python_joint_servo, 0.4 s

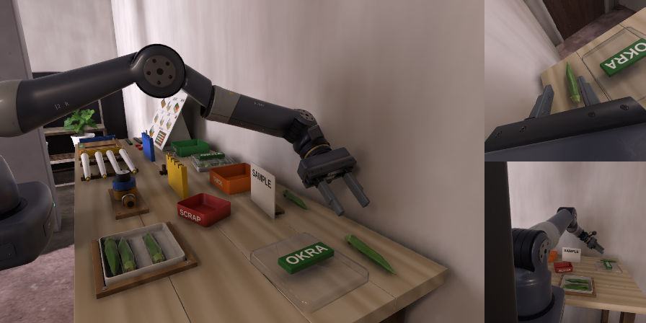R joints 11 82 25 -58 74 -67, 704 -315 86, -5 -82 -57, -97 19 -18, 46. Torso joints 511. Base. Camera 264 -683 329, 46 85 -27, 88 -48 -2
arm.servo_j([0.200, 1.438, 0.437, -1.005, 1.290, -1.172])
arm.gripper.move(0.046)
torso.move(0.511)
base.move(0.000, 0.000, 0.000)

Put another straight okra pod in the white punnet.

arm.servo_j([0.202, 1.522, 0.306, -0.980, 1.348, -1.282])
